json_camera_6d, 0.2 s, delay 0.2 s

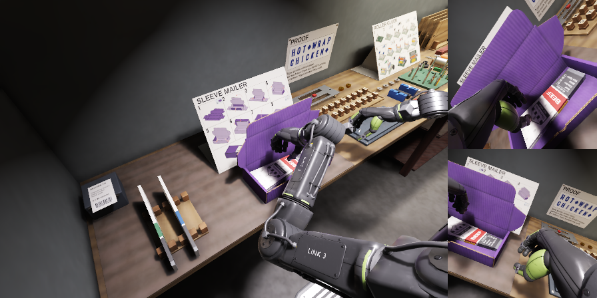R 463 -54 816, -31 71 62, -48 -69 54, 22, tips 15 28 124, 21 65 125, 4 65 126, -13 66 121, -27 68 109. L 214 14 787, -12 70 71, 33 70 -63, 24, tips 15 -27 124, 21 -66 126, 4 -66 126, -12 -67 122, -28 -69 109. Base. Camera 1495, -7 -72 -69
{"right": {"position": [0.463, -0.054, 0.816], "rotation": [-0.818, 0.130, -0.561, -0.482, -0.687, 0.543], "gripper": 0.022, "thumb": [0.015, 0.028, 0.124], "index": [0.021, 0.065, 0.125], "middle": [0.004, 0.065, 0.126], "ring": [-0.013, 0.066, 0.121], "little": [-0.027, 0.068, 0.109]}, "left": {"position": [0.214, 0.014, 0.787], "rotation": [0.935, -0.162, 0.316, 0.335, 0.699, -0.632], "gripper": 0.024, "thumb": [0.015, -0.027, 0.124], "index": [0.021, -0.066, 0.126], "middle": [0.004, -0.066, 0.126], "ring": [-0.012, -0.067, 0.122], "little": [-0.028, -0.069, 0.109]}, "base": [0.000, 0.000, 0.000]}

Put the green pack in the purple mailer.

{"right": {"position": [0.461, -0.053, 0.815], "rotation": [-0.818, 0.132, -0.559, -0.482, -0.687, 0.543], "gripper": 0.022, "thumb": [0.015, 0.028, 0.124], "index": [0.021, 0.065, 0.125], "middle": [0.004, 0.065, 0.125], "ring": [-0.013, 0.066, 0.121], "little": [-0.028, 0.068, 0.109]}, "left": {"position": [0.125, 0.047, 0.735], "rotation": [0.997, -0.069, -0.020, 0.037, 0.732, -0.680], "gripper": 0.018, "thumb": [0.015, -0.030, 0.124], "index": [0.021, -0.064, 0.125], "middle": [0.004, -0.063, 0.125], "ring": [-0.012, -0.063, 0.122], "little": [-0.028, -0.066, 0.109]}, "base": [0.000, 0.000, 0.000]}
